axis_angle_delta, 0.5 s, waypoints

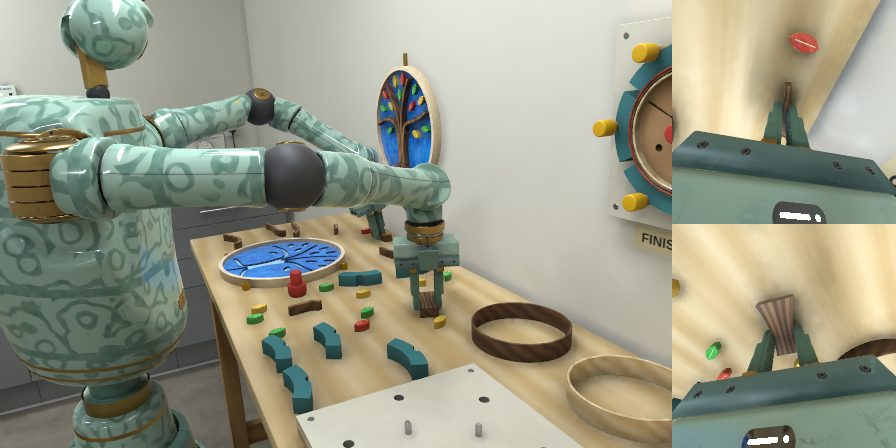R 604 -98 20, 0 1 -100, 99 -15 0, 28. L 607 367 19, 19 6 -98, 93 32 20, 8. Base. Camera 369 -958 416, 9 96 -26, 99 -11 -8

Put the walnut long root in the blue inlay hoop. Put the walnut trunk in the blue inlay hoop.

right position: -0.4 0.2 4.1; rotation: -0.02 0.02 -1.00 1.0; gripper: 0.0
left position: -0.9 -0.5 4.1; rotation: -0.01 0.12 -0.99 0.5; gripper: 0.0
base: 0.0 0.0 0.0
